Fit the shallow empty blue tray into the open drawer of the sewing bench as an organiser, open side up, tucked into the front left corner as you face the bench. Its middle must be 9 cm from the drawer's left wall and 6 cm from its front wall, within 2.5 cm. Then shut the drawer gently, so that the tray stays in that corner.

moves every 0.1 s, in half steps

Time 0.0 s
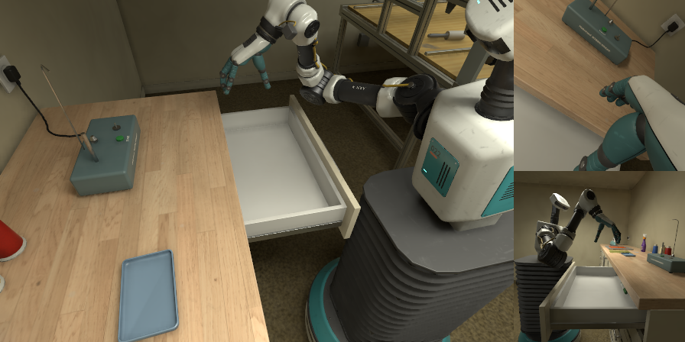C543 R491600442500600500402500480096t515488623i521606624m504606625r487607622l472604602e549617476

R503496497
hold
R501496498i501500500r500489501l500498501
Ri502500500m501500500r500458494l502476507
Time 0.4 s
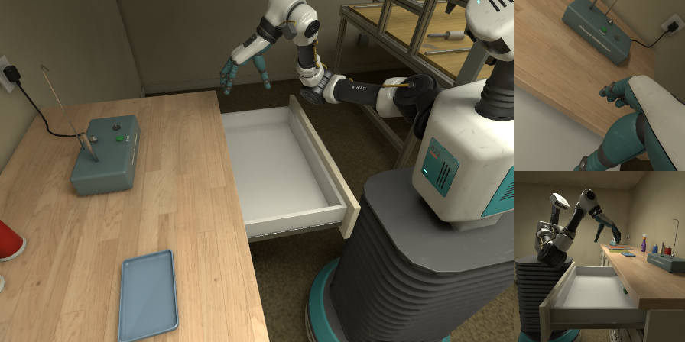C543 R491600442500600500402500480096t515488623i522605624m504606625r487600622l472602603e549617476

Ri502500500m502500500r502437467l506446496
Rm502500500r503449447l507439468
Rr502476456l505461455
Rr501496479l501489465
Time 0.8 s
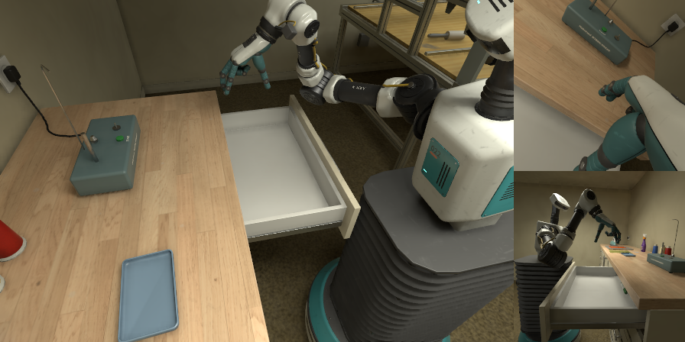C543 R491600442500600500402500480096t515488623i523606624m506606625r490539572l479538570e549617476

Rl500501483
Rr500500498
Rr500501496l501500497
R501498496e514494509
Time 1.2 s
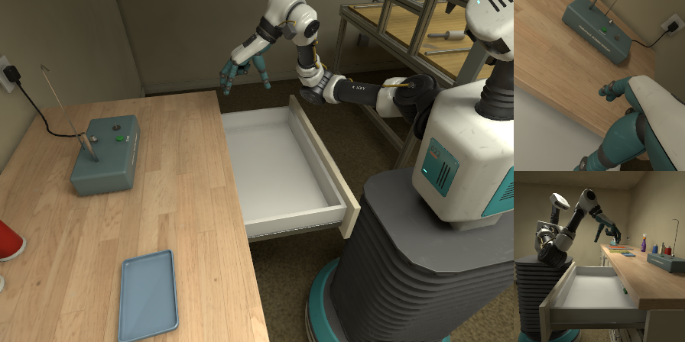C543 R491600442500600500402500480096t515488623i523606624m506606625r490540567l479539560e549617476

Rr500500498e523486514
Rr500500499e532480519
R503498499e536474520
Re539470521
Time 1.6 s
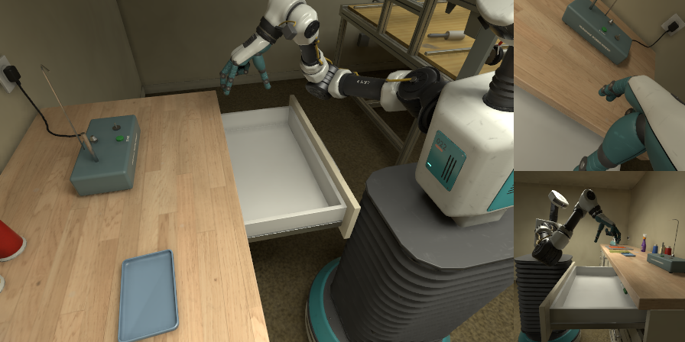C543 R491600442500600500402500480096t515488623i523606624m506606625r490540566l479539560e554614479

Re544466521
R501498496e546460521
Re546458521
Re541460517
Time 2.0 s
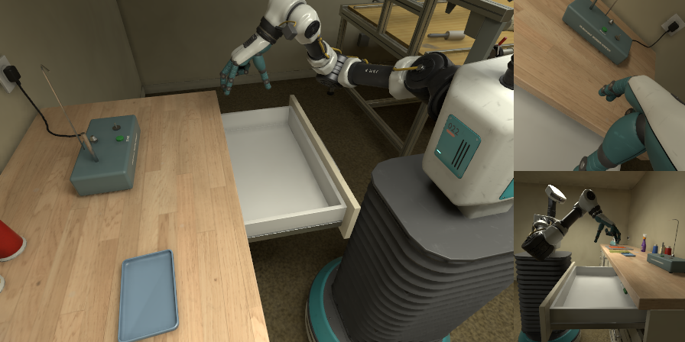C543 R491600442500600500402500480096t515488623i523606624m506606625r490540566l479539560e562607482

Re537462514
Re534462511
R501496496e530464510
Re527468507
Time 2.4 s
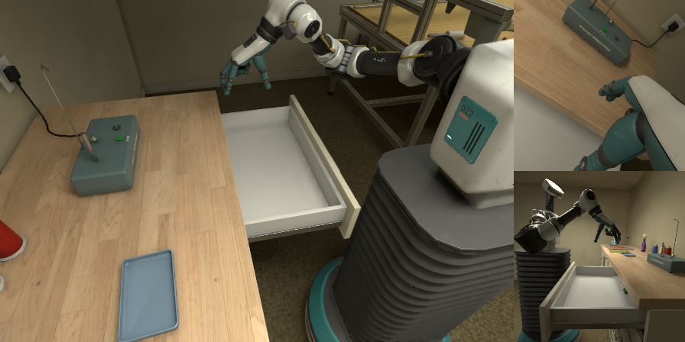C543 R491600442500600500402500480096t515488623i523606624m506606625r490540566l479539560e568600484

Re522474505
R499494497e518478504
Re514484502
hold
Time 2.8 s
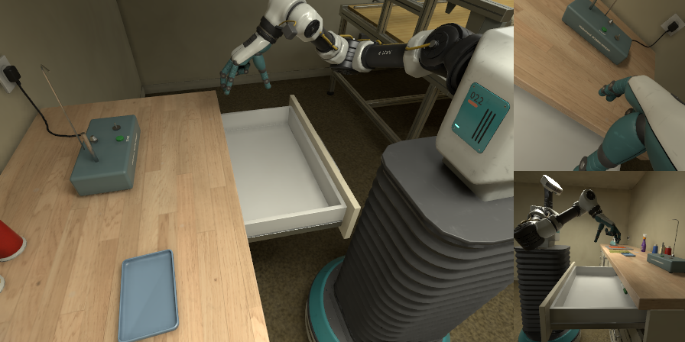C543 R491600442500600500402500480096t515488623i523606624m506606625r490540566l479539560e571596484

R501496496
hold
hold
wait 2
R492494485494500504500
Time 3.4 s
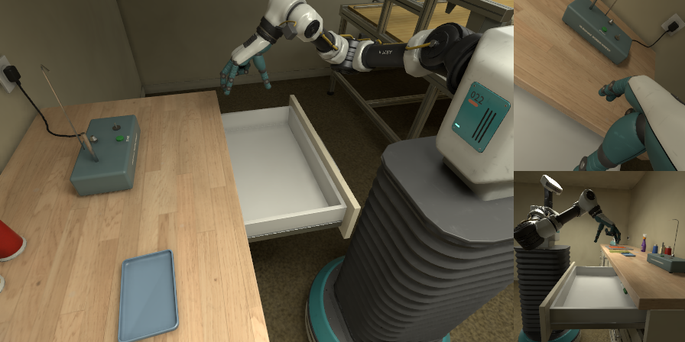C543 R491600442500600500402500480096t515488623i523606624m506606625r490540566l479539560e571596484

R480492470486500510500
R459490446472500516500
R441490424457500522500
R428490405448500525500
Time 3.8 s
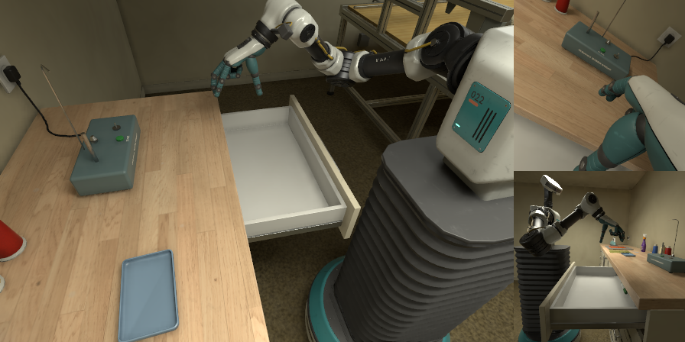C543 R483599431490598481403486481096t515488623i523606624m506606625r490540566l479539560e566606476

R422490397445500526500
R422492390446500522500
R423498387450498517500
R427502382460496514500
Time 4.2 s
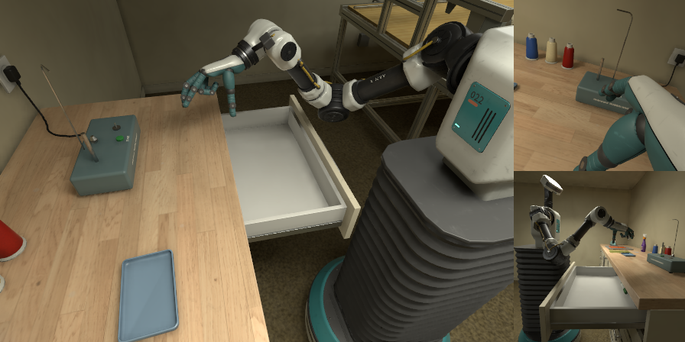C543 R467597409477581447406467489096t515488623i523606624m506606625r490540566l479539560e557622451

R432506379470496509500
R440510375480494504500
R444516374487494500500
R451522373491492495500
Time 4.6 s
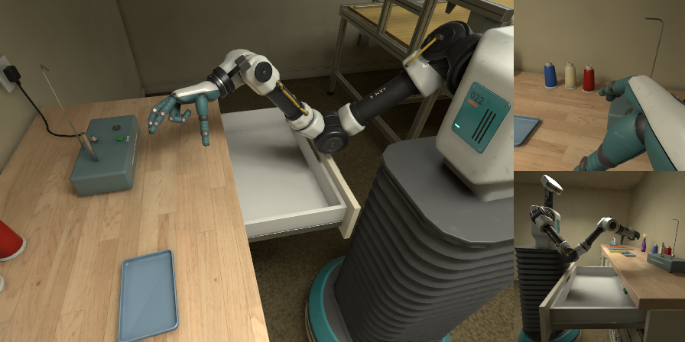C543 R453600383477571433408462491096t515488623i523606624m506606625r490540566l479539560e549626420

R455526367494492492500
R461530367500492487500
R466534367503492484500
R472538367509490480500
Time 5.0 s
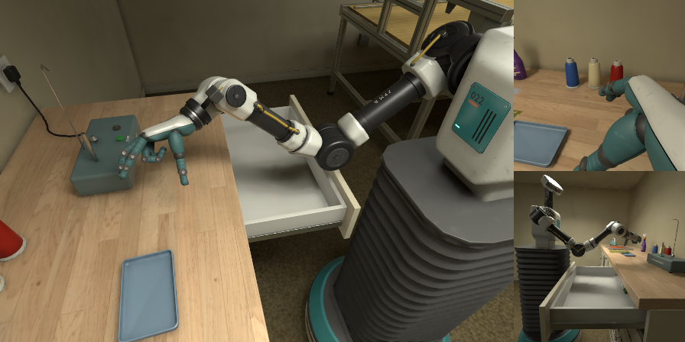C543 R445606356488571430406470486096t515488623i523606624m506606625r490540566l479539560e544618397

R478542369516490476500
R489540385526492479500
R500538403535492482500
R508536418540494488500
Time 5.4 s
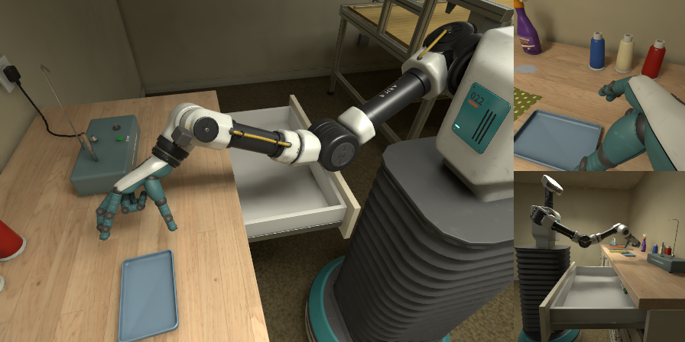C543 R443616332504582443404488476096t515488623i523606624m506606625r490540566l479539560e540602382

R512538430544498493500
R516540446543502497500
R512534470527502500500
R508526490
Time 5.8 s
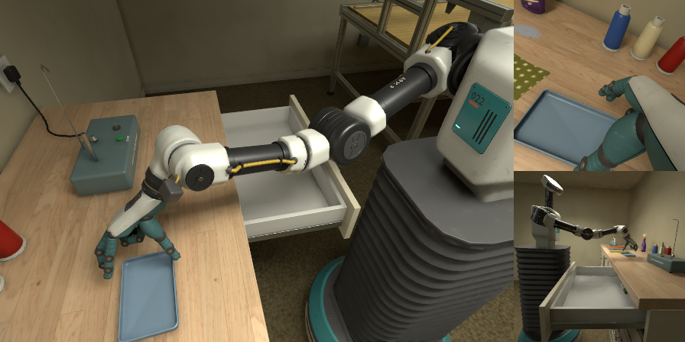C543 R445624321508594466404498473096t515488623i523606624m506606625r490540566l479539560e539589372

R504514501502500501500
hold
hold
R502496501
hold
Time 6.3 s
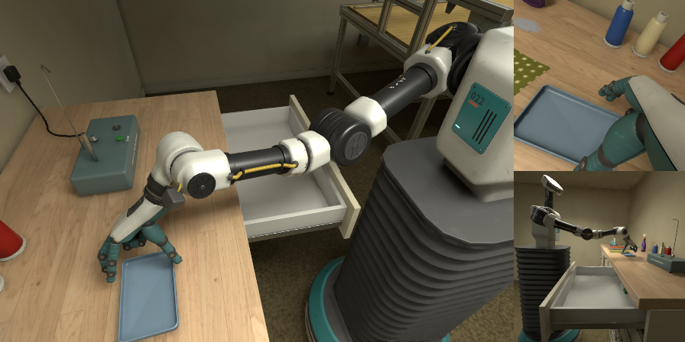C543 R445627322508594467404498473096t515488623i523606624m506606625r490540566l479539560e540590372

hold
R503500499
R503504497
R503508497
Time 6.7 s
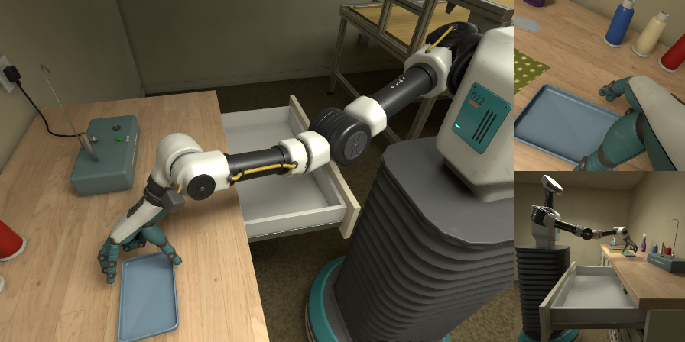C543 R445628322508594467404498473096t515488623i523606624m506606625r490540566l479539560e540590372

R501508496
R501508496
R501506496
R503508497
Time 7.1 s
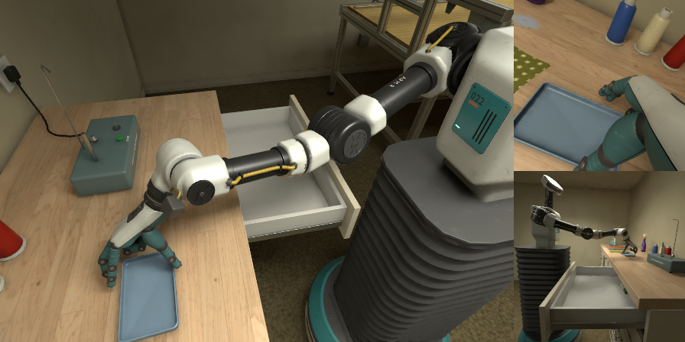C543 R444630321508594467404498473096t515488623i523606624m506606625r490540566l479539560e539589372

R504508499
R504508499
R504508499
R503508499
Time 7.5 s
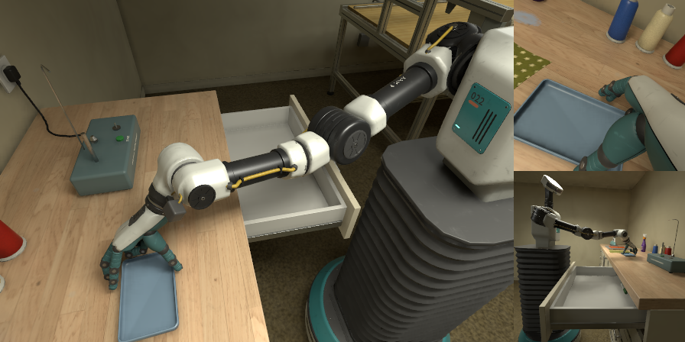C543 R444632321508594467404498473096t515488623i523606624m506606625r490540566l479539560e539589372

R504510499
R504508499
R504508499
R503506499
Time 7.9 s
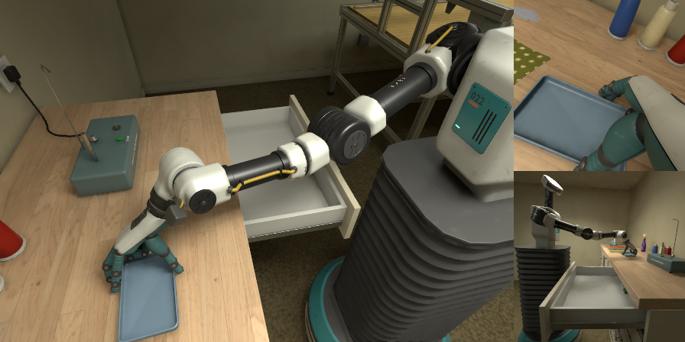C543 R444635321507594467404498473096t515488623i523606624m506606625r490540566l479539560e539589372

R502508501
R504496499
R504496499
hold
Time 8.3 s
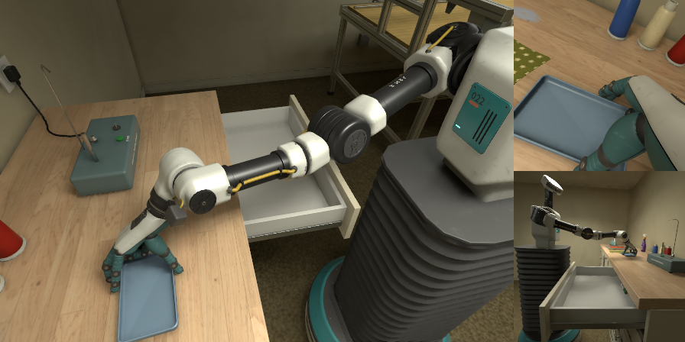C543 R444635321507594467404498473096t515488623i523606624m506606625r490540566l479539560e539589372

hold
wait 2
Rt500501500i500499500m500499500
Rt500505501i500492501m500495500
hold
